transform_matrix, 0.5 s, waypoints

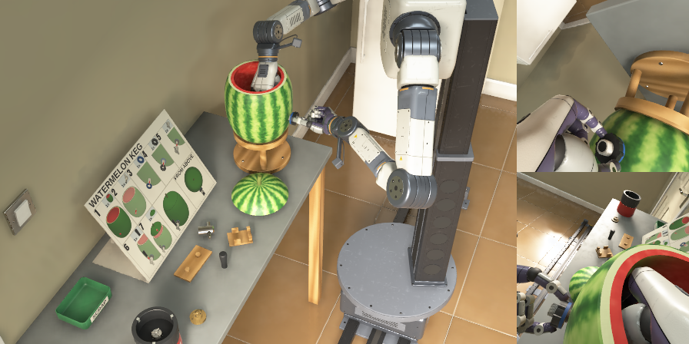R 433 27 231, -30 6 -95, 40 91 -7, 0, tips 15 37 124, 16 53 126, 6 45 63, -10 43 56, -22 42 51. L 371 50 195, 94 -33 1, 26 77 59, 19, tips 16 -24 124, 15 -70 125, 7 -45 63, -10 -42 56, -22 -42 51. Base. Camera 323 1679 1593, 8 -71 -70, -100 -6 -5
right matrix: -0.866 0.402 -0.298 0.433 0.403 0.913 0.061 0.027 0.297 -0.067 -0.953 0.231; gripper: 0.000; thumb: 0.015 0.037 0.124; index: 0.016 0.053 0.126; middle: 0.006 0.045 0.063; ring: -0.010 0.043 0.056; little: -0.022 0.042 0.051
left matrix: 0.206 0.261 0.943 0.371 0.551 0.765 -0.333 0.050 -0.808 0.588 0.014 0.195; gripper: 0.019; thumb: 0.016 -0.024 0.124; index: 0.015 -0.070 0.125; middle: 0.007 -0.045 0.063; ring: -0.010 -0.042 0.056; little: -0.022 -0.042 0.051
base: 0.000 0.000 0.000

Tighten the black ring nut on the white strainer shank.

right matrix: -0.866 0.402 -0.298 0.432 0.403 0.913 0.061 0.027 0.297 -0.067 -0.952 0.230; thumb: 0.018 0.050 0.120; index: 0.018 0.041 0.122; little: -0.021 0.042 0.051
left matrix: 0.330 0.077 0.941 0.371 0.913 0.226 -0.339 0.051 -0.238 0.971 0.004 0.194; gripper: 0.003; thumb: 0.016 -0.037 0.121; index: 0.017 -0.055 0.122; ring: -0.011 -0.042 0.056; little: -0.022 -0.042 0.050
